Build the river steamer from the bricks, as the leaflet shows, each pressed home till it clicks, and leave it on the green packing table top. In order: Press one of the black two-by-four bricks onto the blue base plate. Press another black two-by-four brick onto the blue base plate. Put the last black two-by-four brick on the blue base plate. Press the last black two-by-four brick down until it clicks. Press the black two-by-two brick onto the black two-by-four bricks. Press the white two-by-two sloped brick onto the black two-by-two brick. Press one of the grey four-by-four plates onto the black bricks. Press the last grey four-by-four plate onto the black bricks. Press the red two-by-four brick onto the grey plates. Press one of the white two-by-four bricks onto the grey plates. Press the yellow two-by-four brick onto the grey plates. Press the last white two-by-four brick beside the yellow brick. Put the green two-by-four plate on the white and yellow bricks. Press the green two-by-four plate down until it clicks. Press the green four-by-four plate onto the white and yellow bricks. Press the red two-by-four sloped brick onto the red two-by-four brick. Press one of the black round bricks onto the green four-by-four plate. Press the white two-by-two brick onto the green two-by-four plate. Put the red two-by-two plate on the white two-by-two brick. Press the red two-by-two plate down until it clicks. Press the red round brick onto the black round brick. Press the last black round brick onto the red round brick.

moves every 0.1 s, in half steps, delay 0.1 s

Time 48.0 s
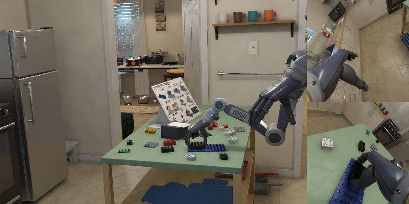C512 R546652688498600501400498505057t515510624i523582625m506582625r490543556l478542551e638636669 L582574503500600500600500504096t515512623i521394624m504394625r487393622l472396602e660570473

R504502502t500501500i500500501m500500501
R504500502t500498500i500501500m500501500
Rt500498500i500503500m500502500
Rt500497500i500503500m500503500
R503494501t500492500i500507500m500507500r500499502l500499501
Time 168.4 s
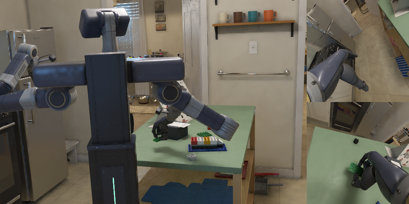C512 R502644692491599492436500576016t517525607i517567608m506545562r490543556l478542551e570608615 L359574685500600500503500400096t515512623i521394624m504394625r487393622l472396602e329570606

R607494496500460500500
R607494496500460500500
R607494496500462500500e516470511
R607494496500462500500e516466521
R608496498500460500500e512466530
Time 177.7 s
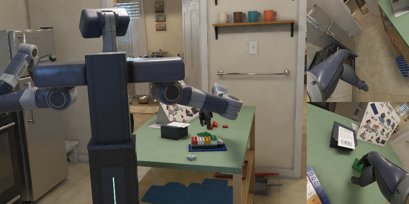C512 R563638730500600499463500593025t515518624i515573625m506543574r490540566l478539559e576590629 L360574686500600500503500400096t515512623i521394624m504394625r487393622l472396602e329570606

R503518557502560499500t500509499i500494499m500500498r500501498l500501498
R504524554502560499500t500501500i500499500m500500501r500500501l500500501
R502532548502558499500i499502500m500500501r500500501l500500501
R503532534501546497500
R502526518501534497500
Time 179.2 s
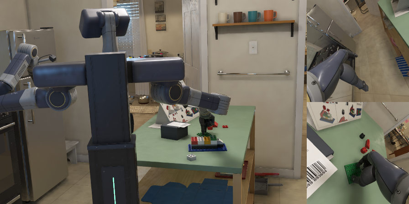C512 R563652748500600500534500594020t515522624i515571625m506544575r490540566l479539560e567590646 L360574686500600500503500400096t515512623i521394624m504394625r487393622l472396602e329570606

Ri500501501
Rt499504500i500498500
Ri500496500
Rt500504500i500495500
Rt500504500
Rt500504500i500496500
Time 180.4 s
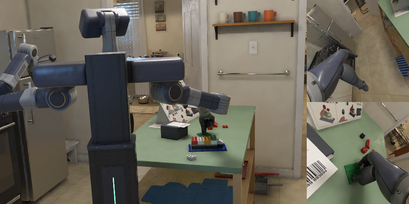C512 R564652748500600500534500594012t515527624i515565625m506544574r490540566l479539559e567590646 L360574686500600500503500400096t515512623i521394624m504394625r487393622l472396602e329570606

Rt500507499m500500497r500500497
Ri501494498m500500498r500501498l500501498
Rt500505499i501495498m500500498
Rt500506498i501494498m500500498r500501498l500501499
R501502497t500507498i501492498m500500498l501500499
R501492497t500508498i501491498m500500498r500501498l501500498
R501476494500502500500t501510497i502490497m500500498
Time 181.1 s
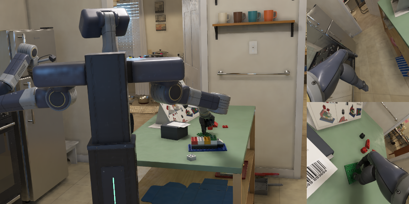C512 R564652748500600500535500594006t515532623i516562624m506544569r490541561l478540556e567590646 L359574685500600500503500400096t515512623i521394624m504394625r487393622l472396602e329570606

R506452480502508499500
R513438461500514500500t501512497i502489496m500500497r499501498l500501498
R522440441500518500500t501509497i501491497m500500497r499501497e533474458
R528452428500518500500t501512496i501489496m500500497l500501498e535480443
R530464420498518501500t502514495i502487495m500501498r500501498l500501498e532486435
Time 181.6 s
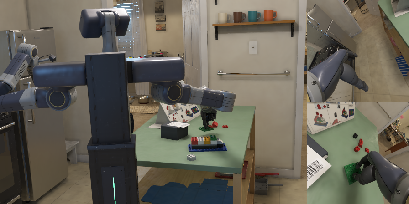C512 R566640741500600500544500590006t515532624i516561625m507544566r490542559l479541553e573585639 L360574685500600500503500400096t515512623i521394624m504394625r487393622l472396602e329570606

R524472414498520501500t502516495i503485495m500501498e526492433
R510480411498520501500t502518494i503483494r500500499e521498432
R496486408498518501500r500500499e515502434
R478492410498518501500i502483493e510504441
R463496415498520501500e504506455
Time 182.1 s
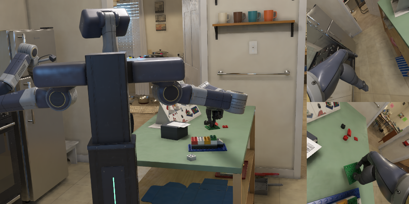C512 R571633717500600500559500581006t515532624i516561625m507545563r490543556l478542551e580583619 L360574686500600500503500400096t515512623i521394624m504394625r487393622l472396602e329570606

R450500421497520499500e501510468
R442502428498518501500e497514481
R445502436498516501500e497514488
R455504444498514501500e497510495
R474510467498510501500
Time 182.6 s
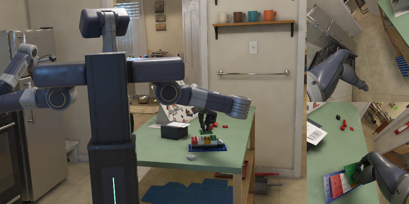C512 R558633696500600501573499569006t515532624i516561625m507545563r490543556l478542551e581586610 L360574686500600500503500400096t515512623i521394624m504394625r487393622l472396602e329570606

R491514489
Rt502515495i502486495
Rt501508497i501492497
Rt501506498i501494498
R501500497
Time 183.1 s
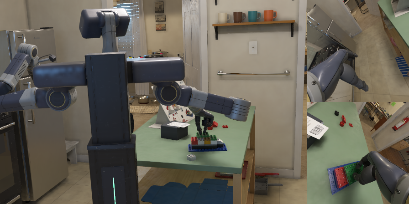C512 R554635692500600500576500566006t515532624i516561625m507545563r490543556l478542551e580588610 L360574686500600500503500400096t515512623i521394624m504394625r487393622l472396602e329570606

hold
R506508498502504503500i500494498
R511516498505506504500
R509514499504504502500
R506508498
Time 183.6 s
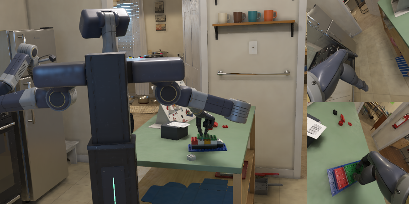C512 R556637692498600502577500563006t515532623i516561625m507545563r490543556l478542551e580590608 L360574686500600500503500400096t515512623i521394624m504394625r487393622l472396602e329570606

R503506498
R501506497
hold
Rt500503500i500498500
Rt500503500i500497500m500500501l500500501
Rt500504499i501496499r500500501
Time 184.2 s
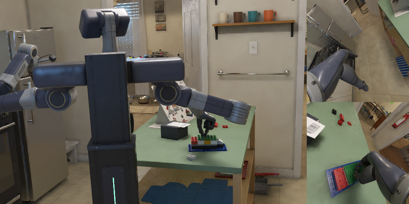C512 R556638692498600502577500563000t516538622i516556623m507545563r490543556l478542551e579591607 L360574686500600500503500400096t515512623i521394624m504394625r487393622l472396602e329570606

Rt500506498i501494498l500499501
Rt500506498i501493498m500499501l501499501
Rt500507498i501493498
Rt500507498i501493498
Ri501493498l500501499
Rt500499501i500501501m500501497r500501498l500501498
Rt499497503i499504503m499499510r500497509l500498508
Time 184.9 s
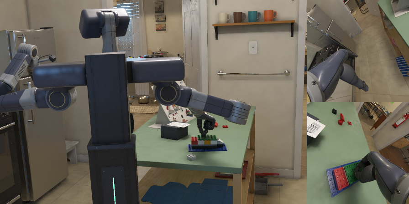C512 R556638692498600502577500563000t516541622i517552623m507544564r490543557l478541552e579591607 L360574685500600500503500400096t515512623i521394624m504394625r487393622l472396602e329570606

Ri499503503
R502506499t499499502i499502502
R503516498501500502500t500501501i500499501
R502526496i500500501
R501536494t501506498i501496499m500501499r500501499l501500499
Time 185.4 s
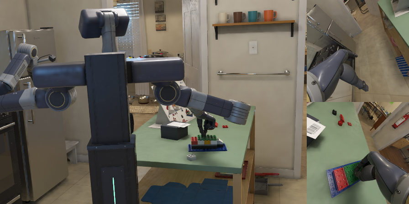C512 R556638692498600504577499563000t515540624i517550625m506543574r490540566l478539560e579591606 L359574685500600500503500400096t515512623i521394624m504394625r487393622l472396602e329570606

R502546496t501515494i502487494m501500497r500500497l501500497
R501552494t502522491i504480490
R498558494m500500497r500500497e494514499
R496556493i503483492m500500497r500500497l501500497
Rt503525490m500500497
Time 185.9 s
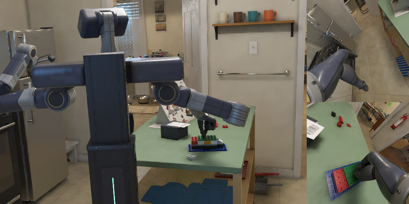C512 R557639693499600507578496563000t514538625i518546623m507543571r490540563l479539557e579592605 L359574685500600500503500400096t515512623i521394624m504394625r487393622l472396602e329570606

Rm500500497r500500497
Rm500500497r500500497l500500498
R493544493t503524490i502487493r500500498
R493518493t502511495i500499498m500500502r500500501l500500501
R493502493t501494499i498518502m500500506l500500503
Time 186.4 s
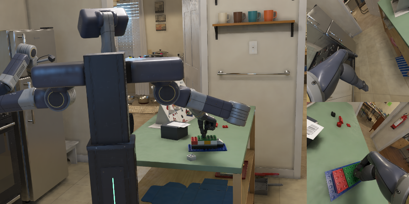C512 R557639693498600507578497563000t515538625i518546624m506543566r490540559l479539554e579592605 L359574685500600500503500400096t515512623i521394624m504394625r487393622l472396602e329570606

R497500495t501483500i497523501m500500506r500501505
Ri498520501m500500505r500500505
Rt500484501i498517501r500501503l500500502
R501500497i499506500r500500502
Rt500498500i500502500r500500501l500500502
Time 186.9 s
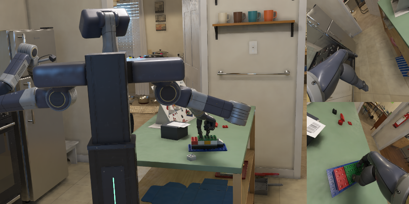C512 R556639692497600503577501563018t515524624i515570625m506543574r490540565l479539557e579592606 L360574685500600500503500400096t515512623i521394624m504394625r487393622l472396602e329570606

Rt500501500i500499500l500500502
hold
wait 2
R501496497
R499492498
R501486502
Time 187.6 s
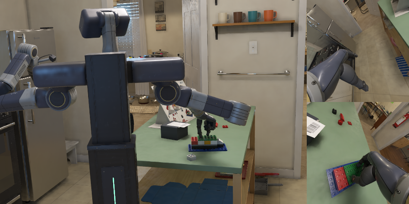C512 R557639692497600503577500563020t516522624i515571625m506543574r491540566l478539560e579591606 L360574686500600500503500400096t515512623i521394624m504394625r487393622l472396602e329570606

R503484508
R505486511e504488514
R502492506
hold
hold
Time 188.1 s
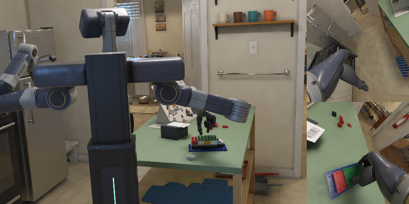C512 R557635694497600503577501563020t515522624i515571625m506543574r491540566l478539560e580589608 L360574686500600500503500400096t515512623i521394624m504394625r487393622l472396602e329570606

Ri500501500
Rt499494501i501508501m499501508
Rt499482502i502518502m498508528
Rt500472500i506528500m498535546
Rt500471498i506526498m499557542
Ri506516498m499554524
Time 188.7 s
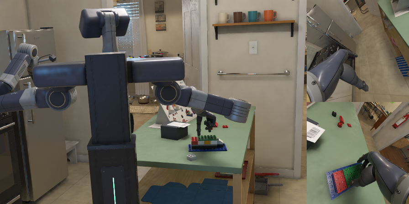C512 R557635694497600503577501563060t515502626i519594627m504560612r491540566l478539560e580589608 L360574686500600500503500400096t515512623i521394624m504394625r487393622l472396602e329570606

Ri503508498m503531505
Ri502502499m502513499
hold
Rm501503500
hold
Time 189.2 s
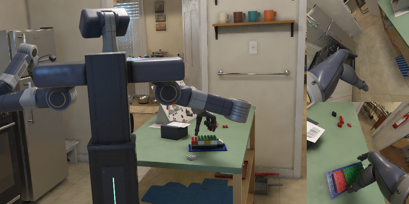C512 R557635694497600503577501563096t515488623i523602625m506606625r491540566l478539560e580589608 L360574686500600500503500400096t515512623i521394624m504394625r487393622l472396602e329570606

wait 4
B498498501
B495492501
B491486502
R507500496 B487480504
B483474505
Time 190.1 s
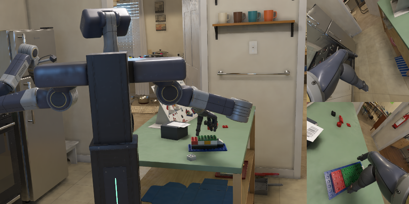C512 R559635692497600503577500564096t515488623i523601626m507606625r491540566l478539560e583589606 L362574683501600500503500400096t515512623i521394624m504394625r487393622l472396602e332570603

B479468506
B476463507
B473459507
B470455508
B468451509
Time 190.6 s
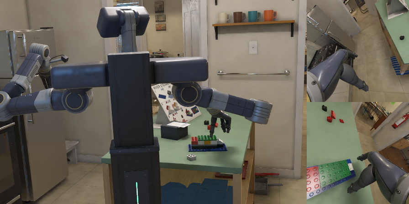C512 R576635683497600503576500565096t515488623i523601626m507606625r491540566l478539560e601589598 L379574669500600500505500400096t515512623i521394624m504394625r487393622l472396602e350570589

B466448510
B464445510
B463443510
B463442511
B462442511
